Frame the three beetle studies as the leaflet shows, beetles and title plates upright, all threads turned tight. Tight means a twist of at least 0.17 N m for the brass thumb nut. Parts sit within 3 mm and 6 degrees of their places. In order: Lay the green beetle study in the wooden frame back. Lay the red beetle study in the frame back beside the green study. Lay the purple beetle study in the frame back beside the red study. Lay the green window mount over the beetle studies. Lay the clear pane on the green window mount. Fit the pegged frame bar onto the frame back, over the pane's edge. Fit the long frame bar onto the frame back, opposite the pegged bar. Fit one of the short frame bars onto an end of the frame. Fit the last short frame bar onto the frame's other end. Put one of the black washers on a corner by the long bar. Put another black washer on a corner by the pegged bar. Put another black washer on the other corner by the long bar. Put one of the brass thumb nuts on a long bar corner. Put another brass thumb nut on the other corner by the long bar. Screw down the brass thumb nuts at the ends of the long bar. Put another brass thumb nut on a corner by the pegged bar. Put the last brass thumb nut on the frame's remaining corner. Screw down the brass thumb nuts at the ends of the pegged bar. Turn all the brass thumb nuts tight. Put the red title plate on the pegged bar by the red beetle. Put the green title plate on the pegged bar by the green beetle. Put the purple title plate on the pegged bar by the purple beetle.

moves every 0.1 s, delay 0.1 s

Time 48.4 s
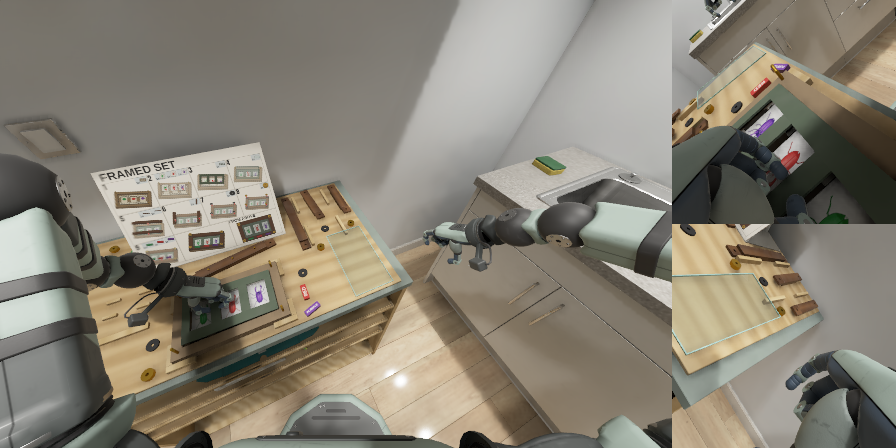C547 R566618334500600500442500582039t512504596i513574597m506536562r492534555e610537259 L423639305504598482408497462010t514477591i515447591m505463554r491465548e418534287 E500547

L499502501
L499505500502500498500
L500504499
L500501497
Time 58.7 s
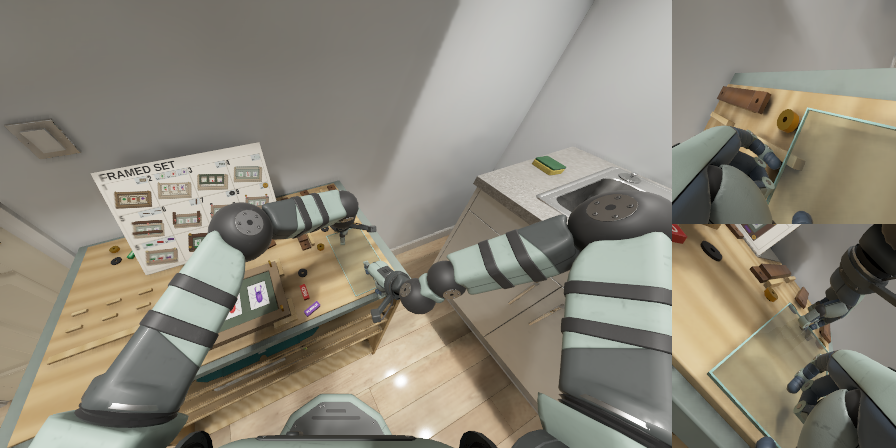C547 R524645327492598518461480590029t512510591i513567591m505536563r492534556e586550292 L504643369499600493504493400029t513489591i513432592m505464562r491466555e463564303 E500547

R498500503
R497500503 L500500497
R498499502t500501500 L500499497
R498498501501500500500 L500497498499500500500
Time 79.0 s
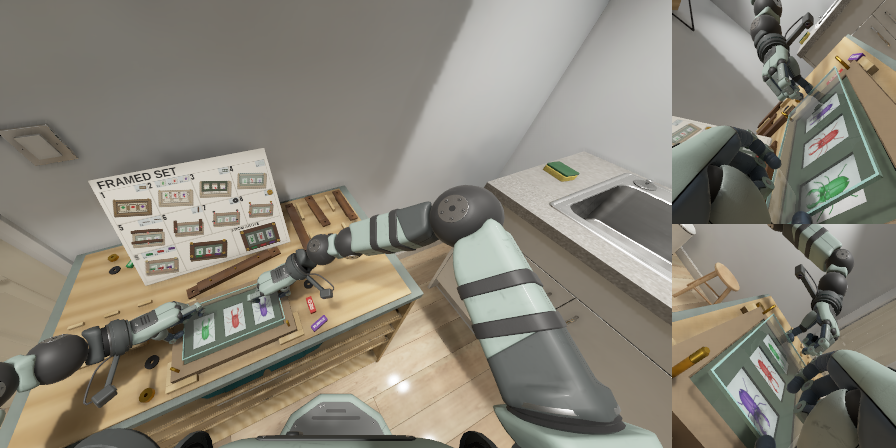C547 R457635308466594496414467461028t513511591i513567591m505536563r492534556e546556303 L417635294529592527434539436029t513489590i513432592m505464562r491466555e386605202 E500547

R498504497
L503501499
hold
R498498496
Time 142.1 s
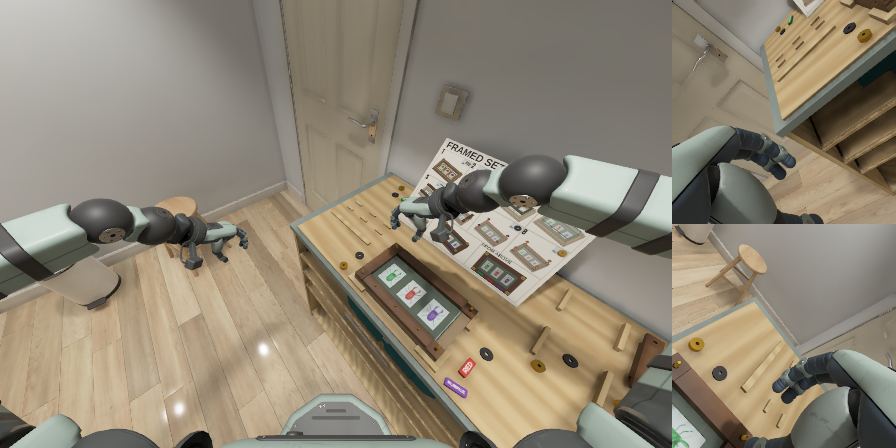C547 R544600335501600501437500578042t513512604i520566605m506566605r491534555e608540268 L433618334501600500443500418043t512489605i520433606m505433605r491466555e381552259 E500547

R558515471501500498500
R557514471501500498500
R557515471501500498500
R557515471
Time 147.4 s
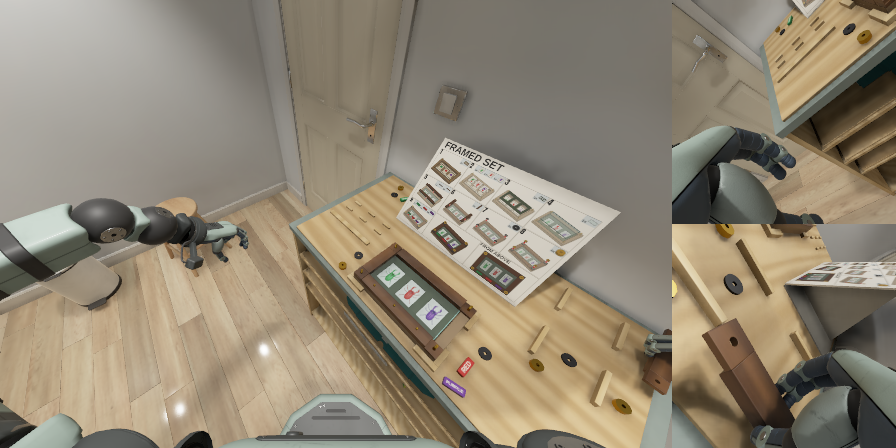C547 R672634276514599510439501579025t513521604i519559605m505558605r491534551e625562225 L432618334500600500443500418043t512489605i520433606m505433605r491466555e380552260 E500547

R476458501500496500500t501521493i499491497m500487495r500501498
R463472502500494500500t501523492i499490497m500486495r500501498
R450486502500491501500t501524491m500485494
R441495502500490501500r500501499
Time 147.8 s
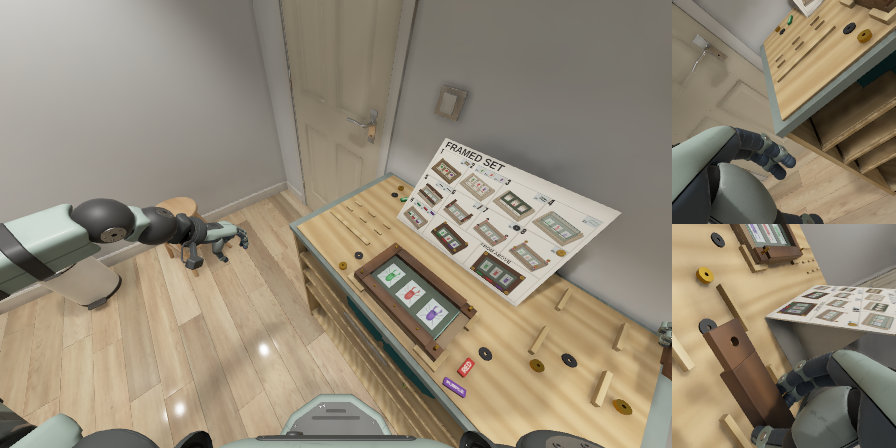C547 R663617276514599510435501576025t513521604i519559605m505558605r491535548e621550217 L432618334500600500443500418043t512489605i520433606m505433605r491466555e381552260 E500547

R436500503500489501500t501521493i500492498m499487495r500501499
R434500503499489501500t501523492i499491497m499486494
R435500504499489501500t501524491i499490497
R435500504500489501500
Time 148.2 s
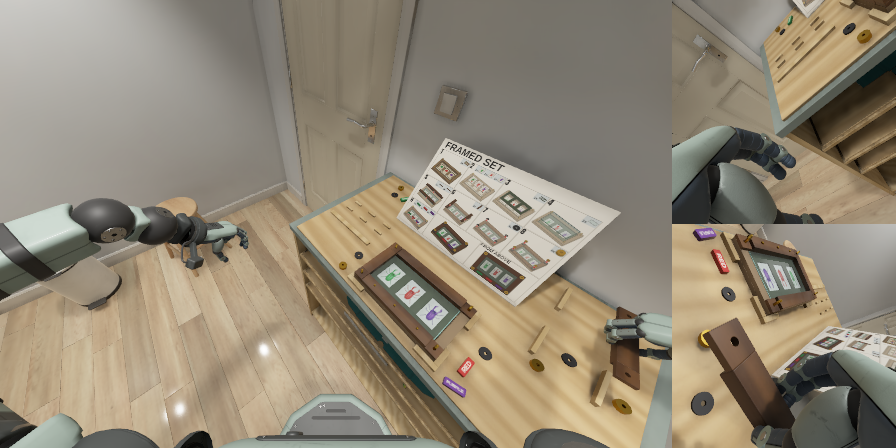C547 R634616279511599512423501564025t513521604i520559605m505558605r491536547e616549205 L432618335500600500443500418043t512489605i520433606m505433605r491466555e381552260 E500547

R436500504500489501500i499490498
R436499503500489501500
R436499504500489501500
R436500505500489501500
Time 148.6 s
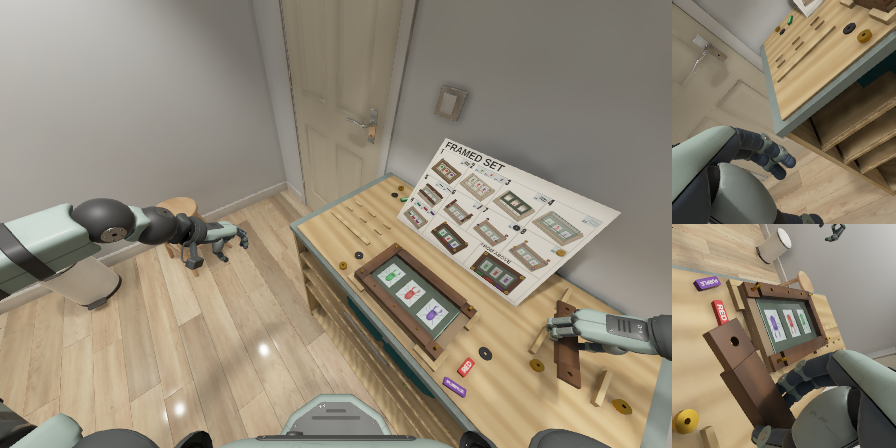C547 R607616280509599513414501551024t513522604i519559605m505558605r491536547e615551199 L432618335500600500443500418043t512489605i520433606m505433605r491466555e381552260 E500547

R438500508500489501500t500521493i499492498m500487495
R440500512500488501500t500518495i500493499m500488496
R443500519500487501500t500516496i500494499m500489496
R446500525500487501500e523534562
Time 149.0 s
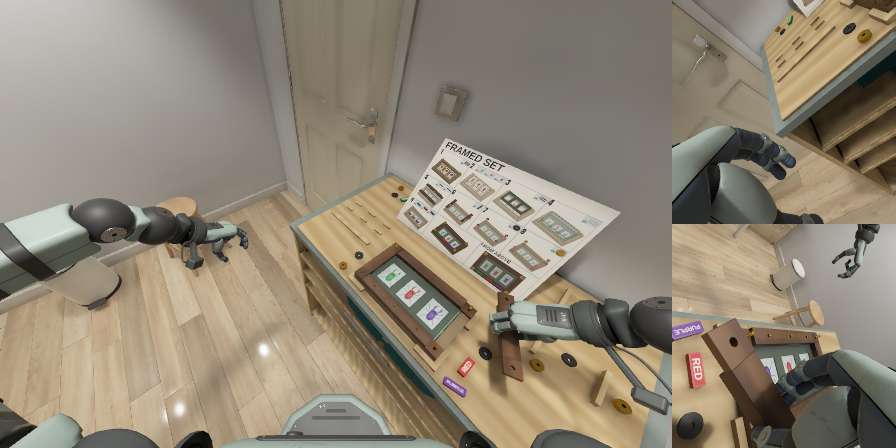C547 R581616285506599514407501536025t513521604i520559605m506558605r491536547e619556205 L432618335500600500443500418043t512489605i520433606m505433605r491466555e381552260 E500547

R449500531500486501500t500517495m499489496e519545579
R451499537501485501500e507541589
R452500540501484501500e493527591 Le500499499
R451500541501484500500e481516586
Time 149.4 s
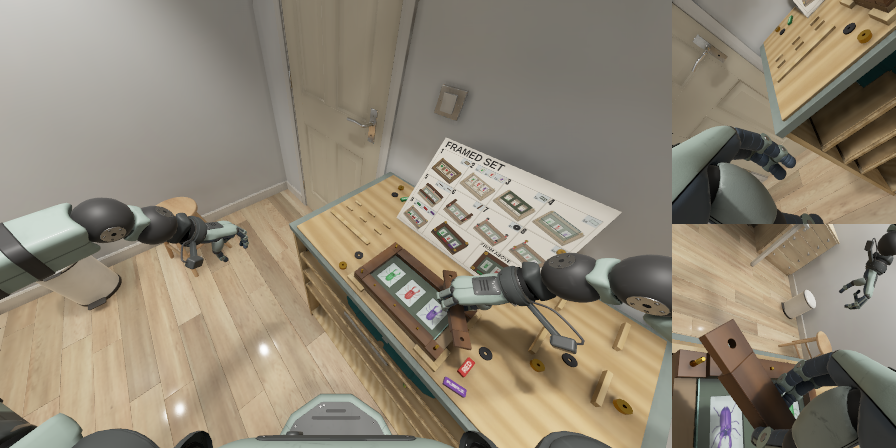C547 R562615297503599515402500519025t512521604i520559605m506558605r491536547e626571236 L432618335500600500443500418043t512489605i520433606m505433605r491466555e381552260 E500547

R451499541501484499500e472505580
R452499540501485500500t501520494i499493498m499487495e467499570
R455500538502485500500t502522493i499492498m499486495e465494560
R460501534502487500500t502525492i499490498m499485494e465492549
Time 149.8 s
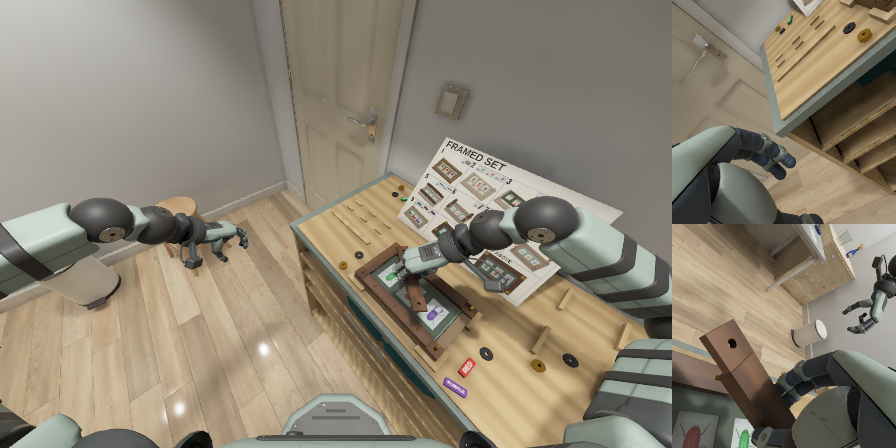C548 R540615316499599516400500493025t512521604i520559605m505558605r491536547e616574269 L432618334501600500443500418043t512489605i520433606m505433605r491466555e381552259 E500547

R473507523501491500500e474496532
R487511511501496501500
R496509502501498501500t502524491i499490497
Rt501517495i499494498m500488496
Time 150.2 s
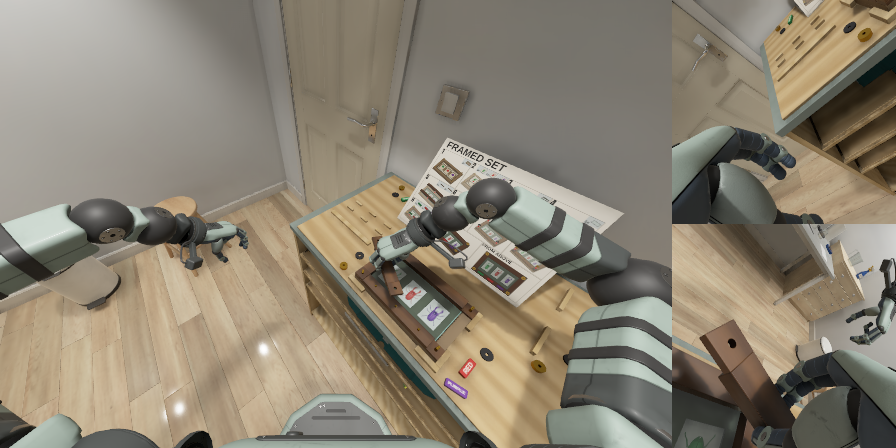C548 R530619325497599517402500482024t512521604i520559605m505558605r491536547e606573283 L433618334501600500443500418043t512489605i520433606m505433605r491466555e381552258 E500547

Rm500489496
hold
hold
B501502495
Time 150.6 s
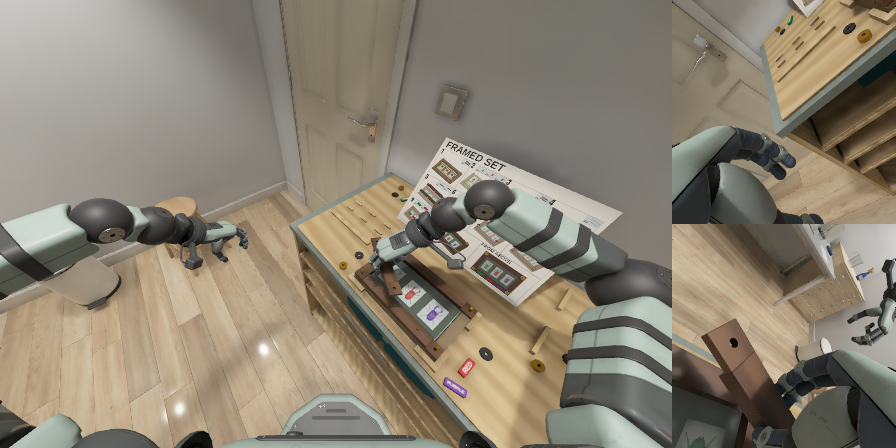C547 R530619325497598517402500481025t512521604i520559605m505558605r491536547e605573283 L432618334501600500443500418043t512489605i520433606m505433605r491466555e381552259 E500547

B502506487
B504511477
B506516468
B508520459
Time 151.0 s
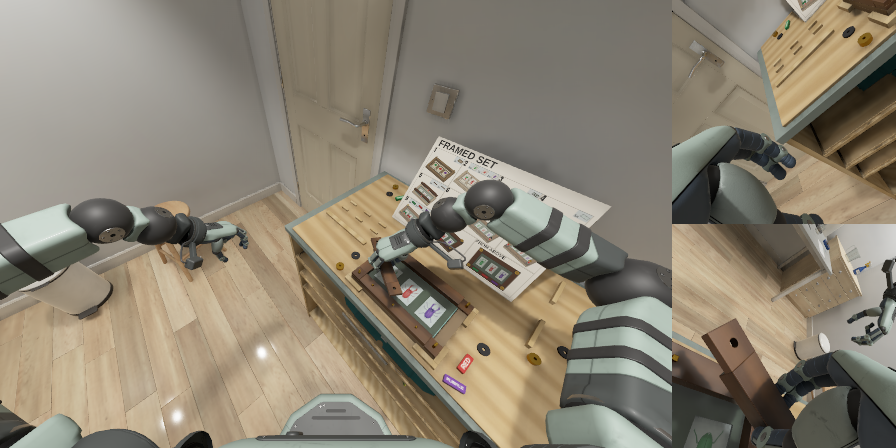C547 R530619325497598517402500481025t512521604i520559605m505558605r491536547e605573284 L432618334500600500443500418043t512489605i520433606m505433605r491466555e381552258 E500547

B509524451
B511527444
B513530437
B514532431
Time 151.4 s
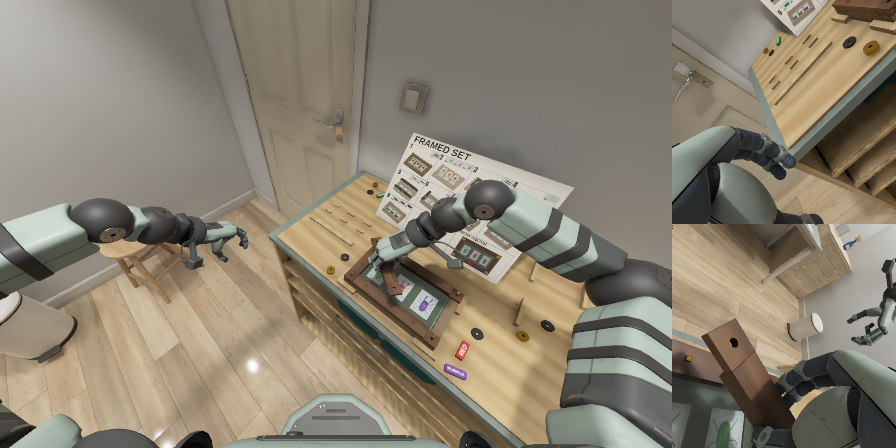C547 R530619325497598517402500481025t512521604i520559605m505558605r491536547e605573285 L432618334501600500443500418043t512489605i520433606m505433605r491466555e381552256 E500547

B515535425
B516537421
B517538418
B517539417
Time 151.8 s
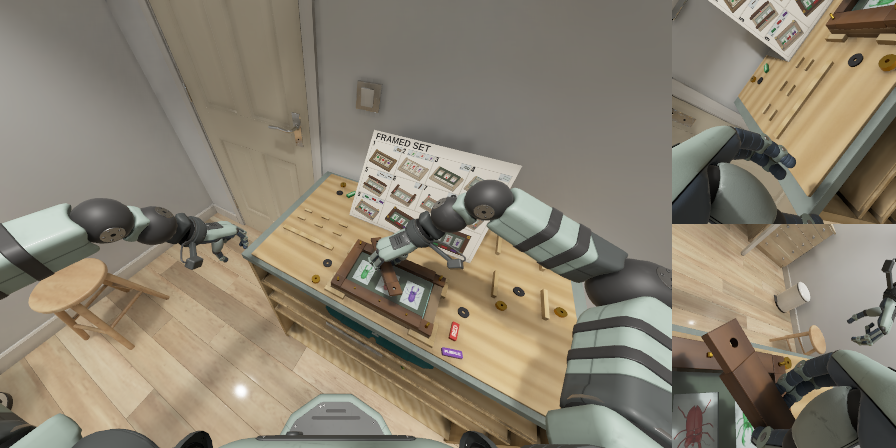C547 R530619325497598517402500481025t512521604i520559605m505558605r491536547e605573286 L432618334501600500443500418043t512489605i520433606m505433605r491466555e382552255 E500547

B517539416
B517539416
B517538418
B517538421
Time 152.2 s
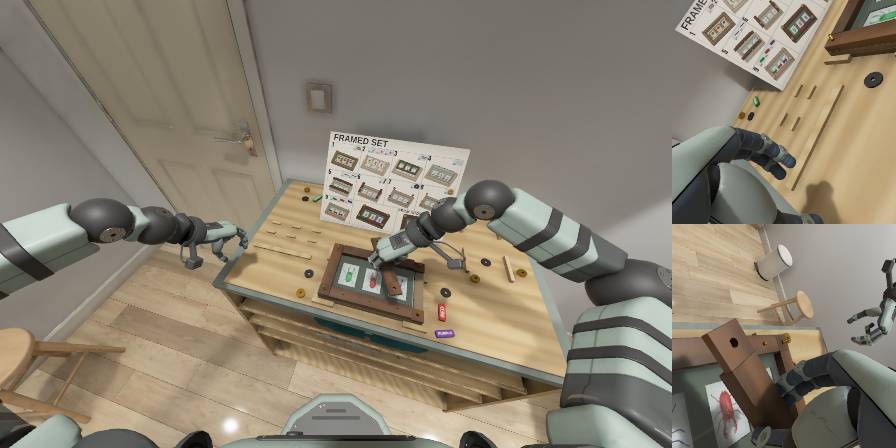C547 R530619325497598517402500481025t512521604i520559605m505558605r491536547e605573286 L433618334501600500443500418043t512489605i520433606m505433605r491466555e382552255 E500547

B516536424
B514534428
B513531434
B512528441
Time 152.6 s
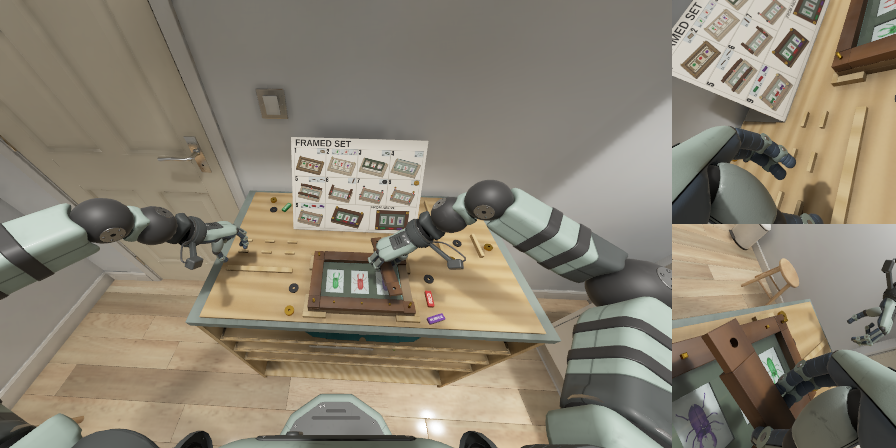C548 R530619325497598517402500481025t512521604i520559605m505558605r491536547e606573283 L433618334501600500443500418043t512489605i520433606m505433605r491466555e381552259 E500547

B510524448
B508520456
B506517465
B505513474
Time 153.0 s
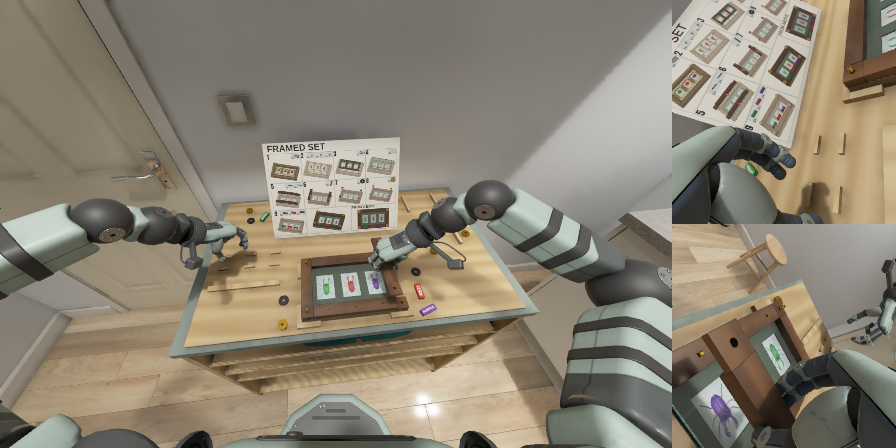C548 R530619325497598517402500481025t512521604i520559605m505558605r491536547e606573284 L433618334501600500443500418043t512489605i520433606m505433605r491466555e382552257 E500547

B503508483
B502503492
Rm500488495
hold
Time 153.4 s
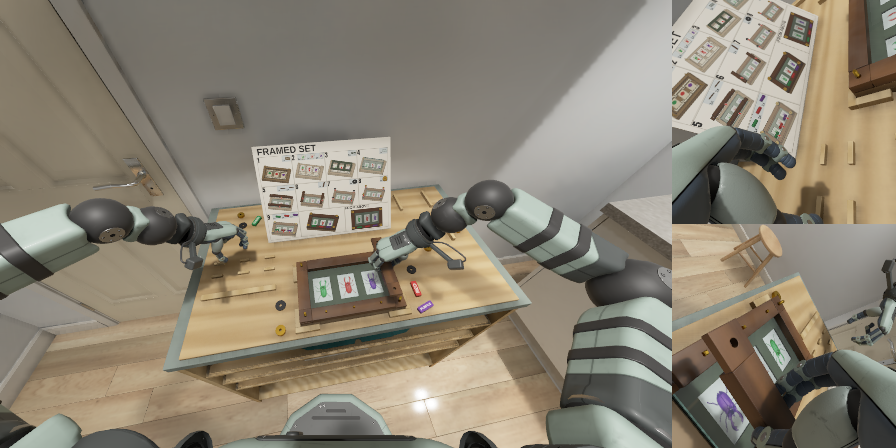C548 R530619325497598517402500481025t512521604i520559605m505558605r491536547e606573283 L433618334501600500443500418043t512489605i520433606m505433605r491466555e381552259 E500547

hold
hold
hold
hold
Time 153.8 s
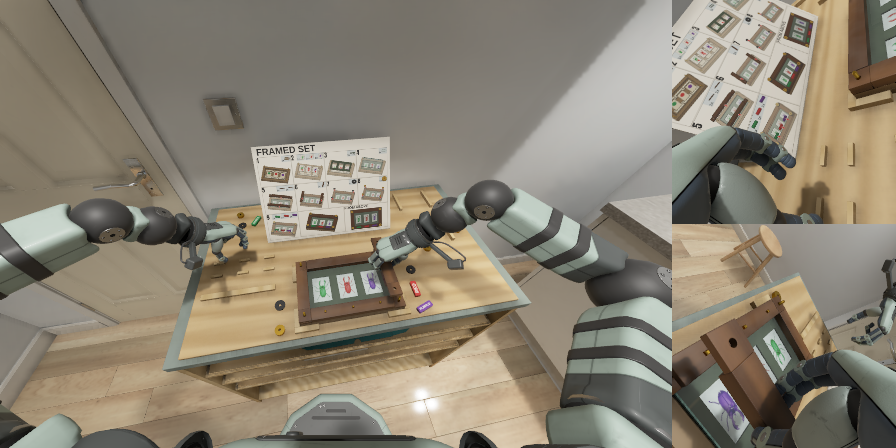C547 R530619325497598517402500481025t512521604i520559605m506558605r491536547e605573283 L432618334501600500443500418043t512489605i520433606m505433605r491466555e381552259 E500547

Lt500504501i498494501m500509496
Lt500512501i496486501m499521485
Lt500518499i494481499m499528469
Lt501518498i495484497m500522465
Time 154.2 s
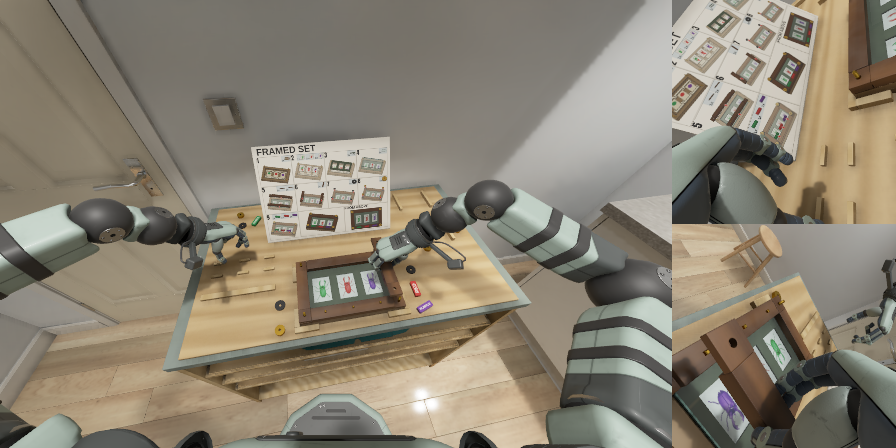C547 R530619325497598517402500481025t512521604i520559605m506558605r491536547e605573283 L432618334501600500443500418048t512496606i518423607m504448597r491466555e381552259 E500547

Lt500512498i496491497m501510472
hold
Lm501500494
Lm500500498
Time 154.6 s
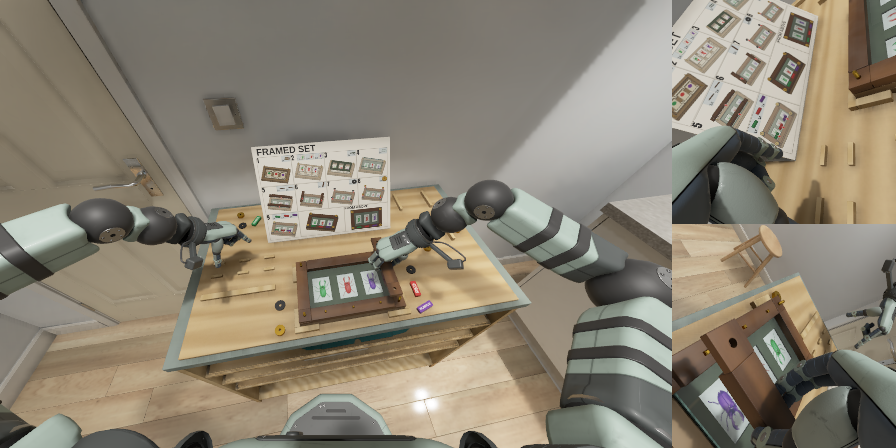C547 R530619325497598517402500481025t512521604i520559605m506558605r491536547e605573283 L432618334501600500443500418060t513510603i513413604m505463564r491466555e381552259 E500547

hold
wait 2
R503510499500501500500 L496504511500498500500t500494501i500503501
R506519500 L491510526500496500500t500491499i499506501
R507523500500501500500 L485518541500494500500t500488495i500509497
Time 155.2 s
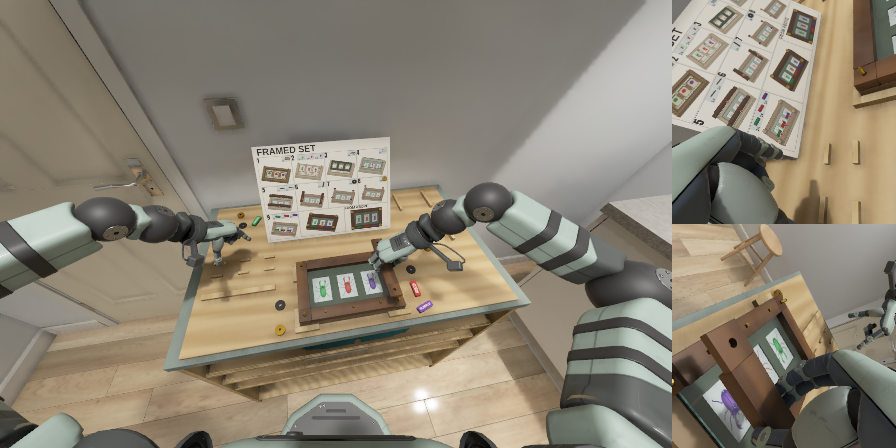C547 R531622325497599517402500482025t512521604i520559605m506558605r491536547e606574283 L431619338501600500444500417057t513508604i513414605m505463563r491466555e382552260 E500547

R506519501 L482522551500492500500t500488489i500510492
R503512500500501500500 L479524556500491500500t500488487i500508489
R502503499 L479524557501490501500t500490491i500507488
L479523556501491501500t500495495i500507492
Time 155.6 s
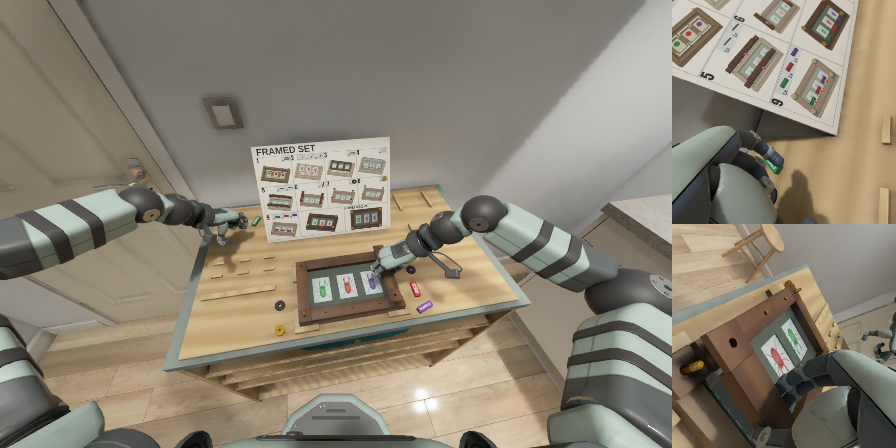C548 R532629325497599517401500483025t512521604i520559605m506558605r491536547e607577281 L423628359501600499454499411035t513492593i513427597m505463563r491466555e390552274 E500547

L481521552501492500500t500497499i500504496
L486516541501493500500t500497500i500503499
L490511528501495500500t500499500i500501500
L495505514501497500500t501495499i501505499m500500499
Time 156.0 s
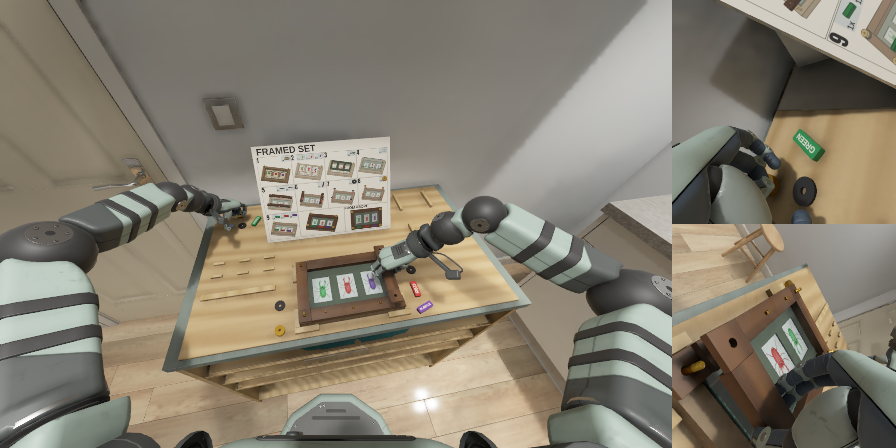C548 R533629325497599517401500484025t512521604i520559605m506558605r491536547e607577280 L416637379500600499464499407027t513487591i513433592m505463563r491466555e403561289 E500547

Lt500500499i500501500m500501500
Lt500497499i500504499m500500499
Lt500493499i501508498m500500498r500500498
Lt500501500i500501500m500499500r500500501
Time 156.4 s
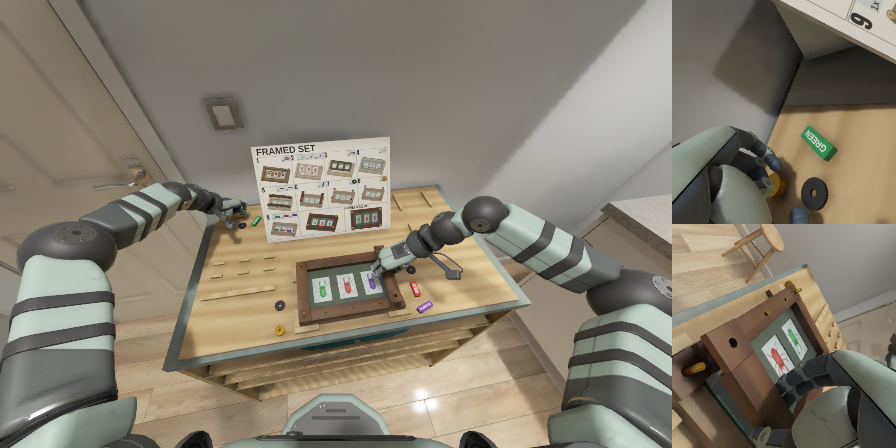C548 R533629325497599517401500484025t512521604i520559605m506558605r491536547e607577281 L415638381500600500465500406023t513485590i513436591m505464562r491466555e406564293 E500547

Li499498501m500500501
R503501500501499501500 Li499495501
R510504502503497501500
R512505503503497501500 Li500499500
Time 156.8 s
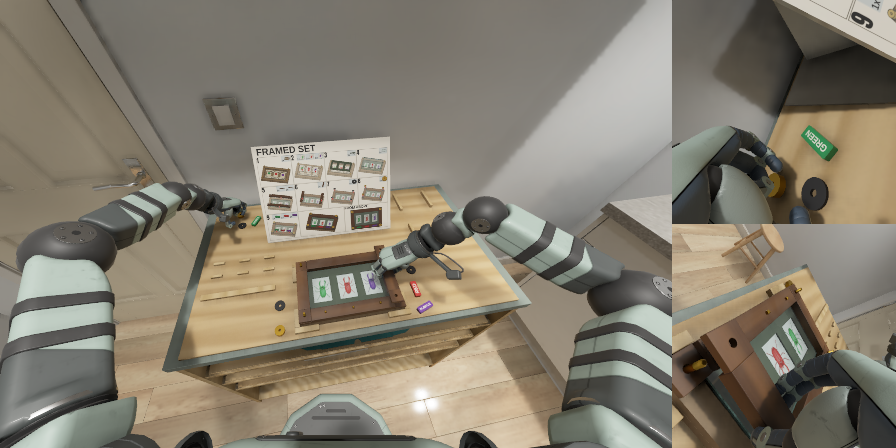C548 R534629325496598518402500482025t512521604i520559605m506558605r491536547e607577280 L415638381500600500465500406024t513486590i513436591m505463562r491466556e406564292 E500547

R508502501
R502501499
R500501499
R499504499
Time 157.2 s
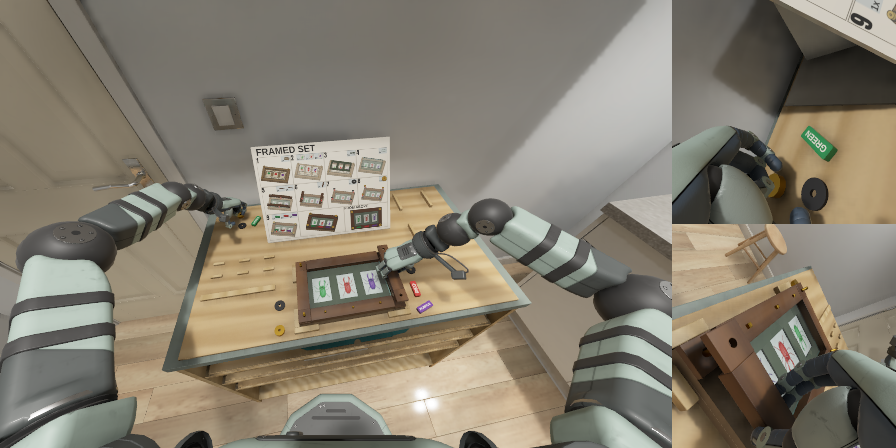C548 R536631326495598520402499480025t512521604i520559605m506558605r491536547e609577279 L415638381500600500465500406025t513486590i513435591m505463562r491466556e406564292 E500547

R500505499
R500505499
hold
hold
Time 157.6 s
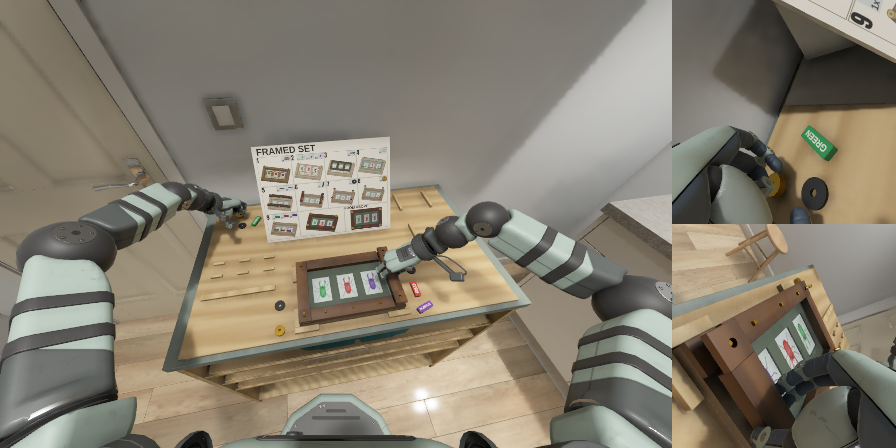C548 R536633327495598520402499480025t513521604i520559605m506558605r491536547e609578279 L415638381500600500465500406025t513486590i513435591m505463562r491466556e406564292 E500547

hold
R501500498t502518495i499495499m499488495
R501502498
R501503498
R501503499
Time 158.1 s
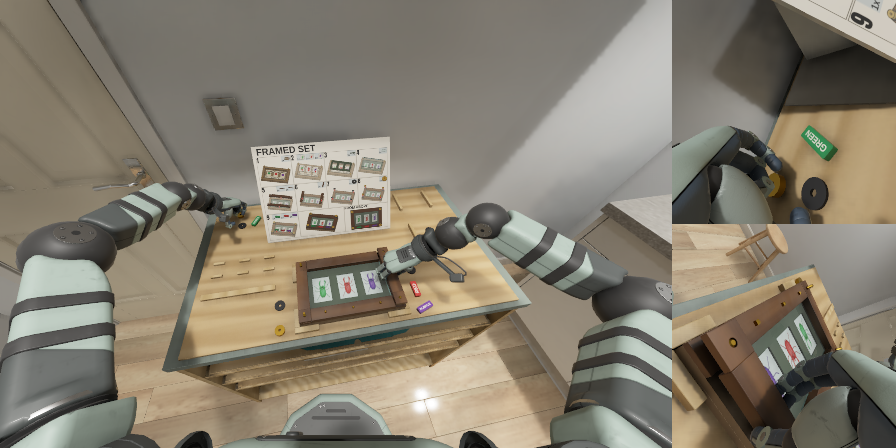C548 R536633326495598520402499480025t513521604i519559605m505558605r491536547e609579278 L415638381500600500465500406025t513486590i513435591m505463562r491466556e406564292 E500547

R501504499t502520494i500494499m500487494
R501504499t502523492i500492498m500486493
R501502499t502525491i499491498m499484493
Rt502522493i499493498m499486494
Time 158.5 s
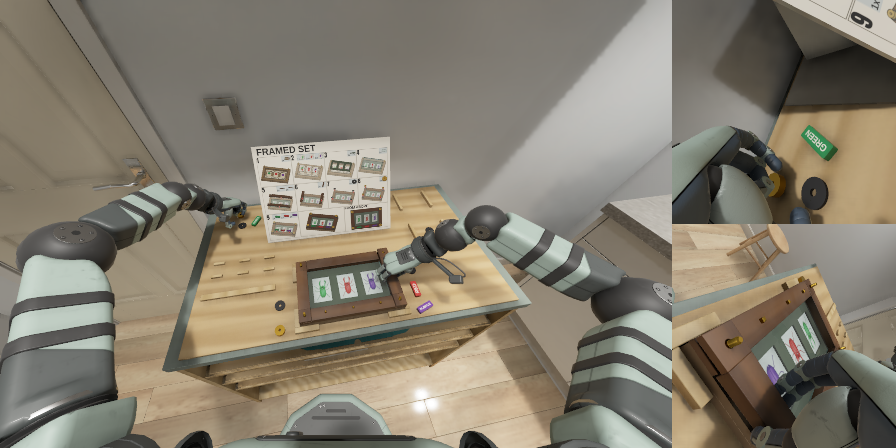C548 R537635326495598520402499480025t513521604i520559605m506558605r491536547e609579278 L415638381500600500465500406025t513486590i513435591m505463562r491466556e406564292 E500547

Rt501517495i499495499m499488495
Rt502520494i499494499m500487495
R501499499500500499500t502523492i499492498m500485494
R500499501497500499500t502525491i499491498
R500499502493500498500m499484493e488502513
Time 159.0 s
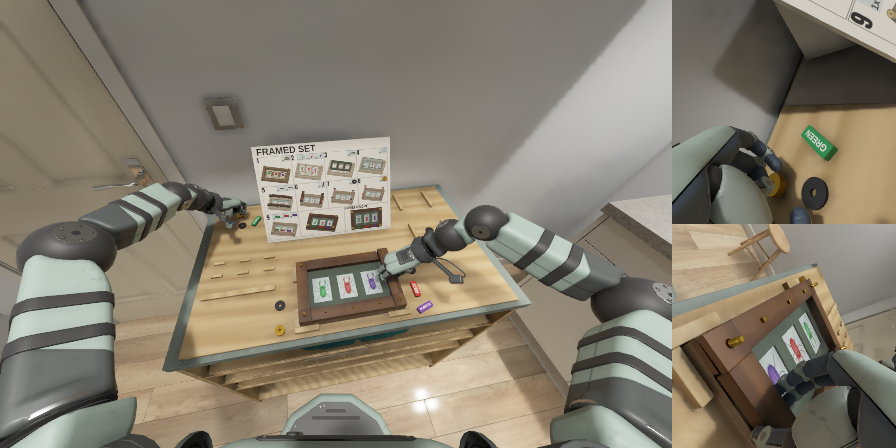C548 R537635326496598519402500480025t513521604i519559605m506558605r491536547e609579279 L415638381500600500465500406025t513486590i513435591m505463562r491466556e406564292 E500547

R499499501t502521493i500492498m499486494
R498499499t501518495i500494499m499487495
Rt501521493i499493498m499486494
R500499497t501519494i499494499m499487495
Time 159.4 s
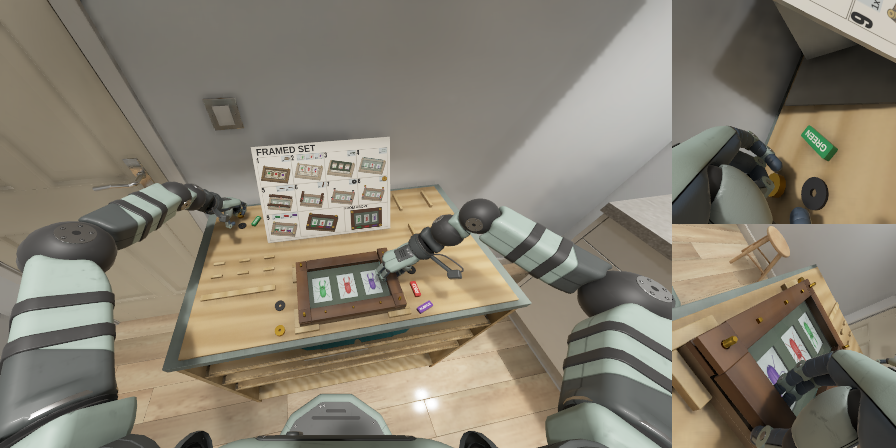C548 R536635327498599514402500480025t513521604i520559605m506558605r491536547e606580281 L415638381500600500465500406025t513486590i513435591m505463562r491466556e406564292 E500547

Rt501517495i499495499m499488496
R501500497
R502500498
R503500498
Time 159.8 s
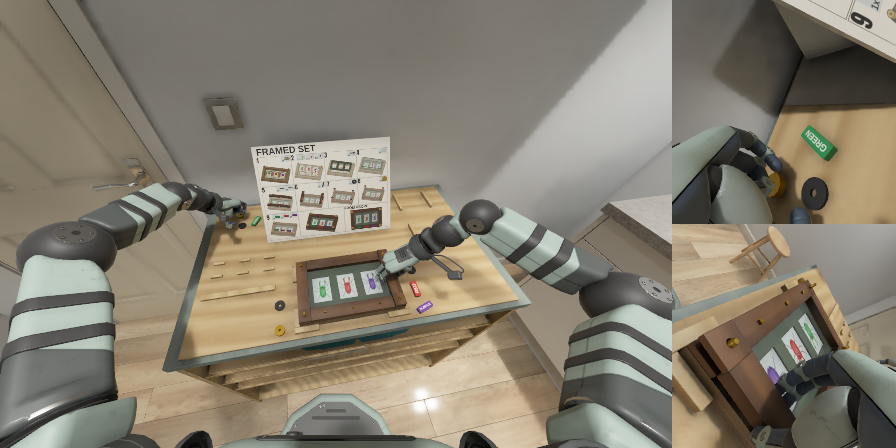C548 R536635326498599514402500480025t513521604i519559605m506558605r491536547e607580281 L415638381500600500465500406025t513486590i513435591m505463562r491466556e406564292 E500547

R503499499
R503499500t501519494i499493498m499486494
R503500501t502521493i499491498m499485493
R502500502500500500500t502524492i499490498m499483493
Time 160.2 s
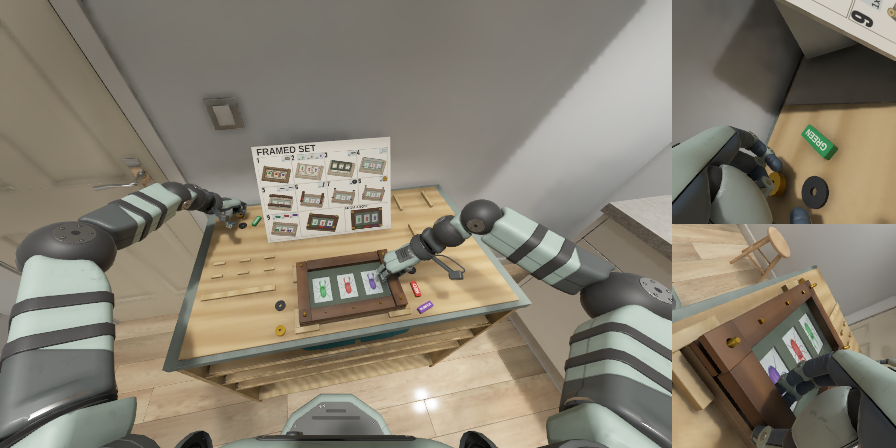C548 R537635326497599513402500480025t513522604i519560605m505559605r491536547e607580281 L415638381500600500465500406025t513486590i513435591m505463562r491466556e406564292 E500547

R501500502t502523492
R500500502
R500499501
R500499500
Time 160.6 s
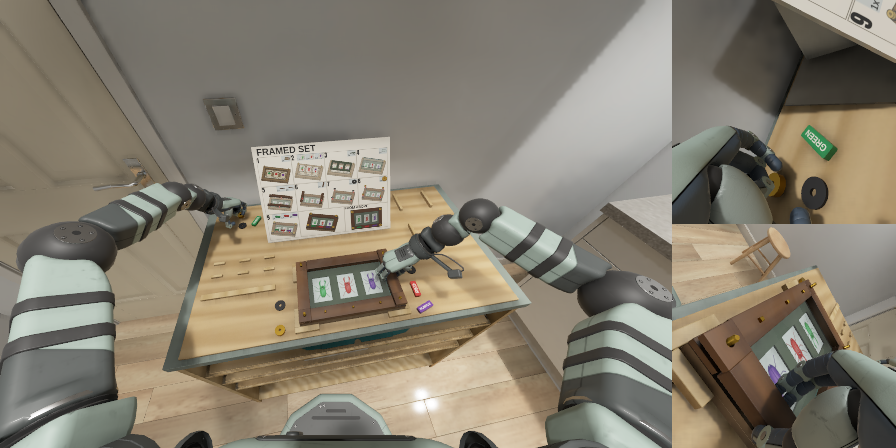C547 R537635327497599513402500480024t513522604i519559605m505558605r491536547e606580282 L415638381500600500465500406025t513486590i513435591m505463562r491466556e406564293 E500547

R501499499
R502498499
hold
hold
R501502499500500501500 L502508499
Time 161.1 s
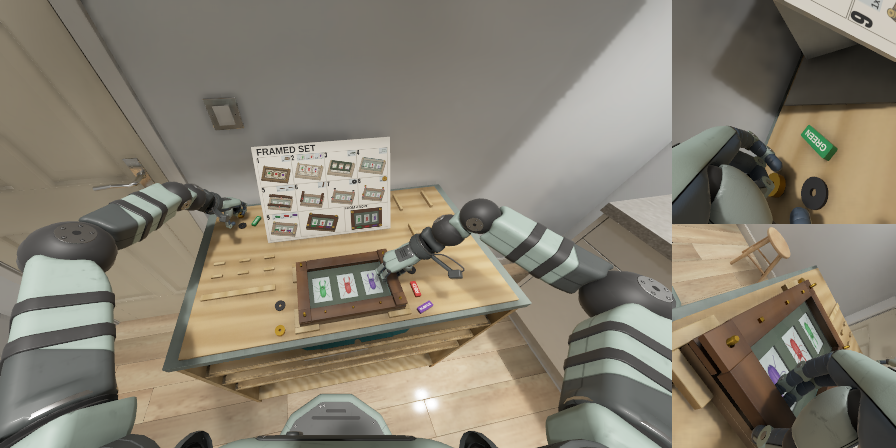C548 R537635327497599513402500480024t513522604i519559605m505558605r491536547e607579281 L415638381500600500465500406025t513486590i513435591m505463562r491466556e406564292 E500547

R501505499 L504518500
R501504500500500501500 L504521500501500500500
L502517500
R501500499 L500510498
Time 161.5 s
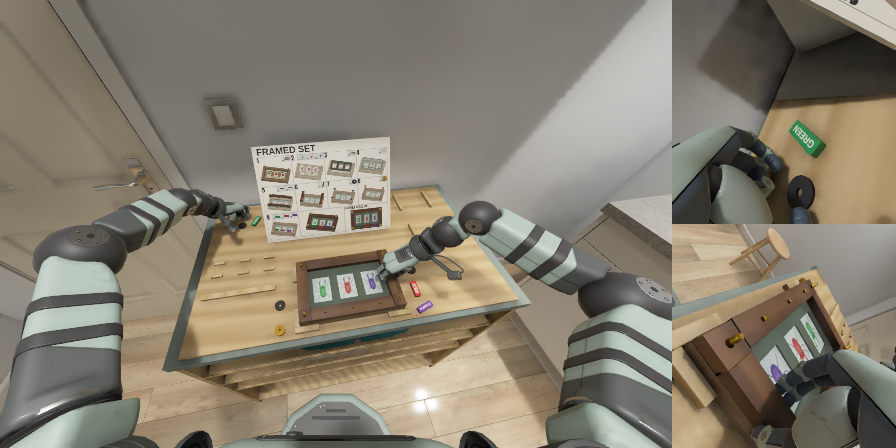C548 R537636327496599513402499479024t513522604i519559605m505558605r491536547e606580281 L416644382500600500465500406025t513486590i513435591m505463562r491466556e407567294 E500547

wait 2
L501499499
hold
Rt500512497i500495499m500491497 Lt500498500i500503500
Rt500501500i500499500m500499500 Lt501496500i501505500
Rt500499500i500501500m500501500
